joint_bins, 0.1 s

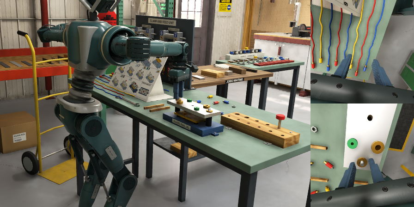R joints 75 114 -78 136 -88 85 91, 229 -427 110, -1 -2 -100, -93 -37 1, 33. L joints 101 108 -81 139 -77 106 -58, 228 392 181, 0 0 -100, -100 0 0, 50. Torso joints 419. Base. Camera -752 -1573 506, 57 77 -28, 81 -59 3

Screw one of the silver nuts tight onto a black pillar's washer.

134 126 122 127 126 132 93 76 128 128 127 128 127 127 128 115 129 128 128 128
